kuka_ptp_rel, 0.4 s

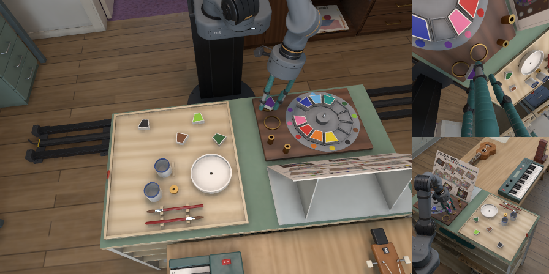R joints -19 -6 14 126 -37 47 -61, 504 106 94, 14 -23 -96, 99 7 13, 44. Torso joints 688. Base. Camera 1062 -107 880, -50 -1 -87, 10 99 -7

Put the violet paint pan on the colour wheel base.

PTP_REL {A1 -5.85, A2 -5.15, A3 6.16, A4 -4.44, A5 -3.89, A6 -4.33, A7 -2.47}
GRIP(35.1)
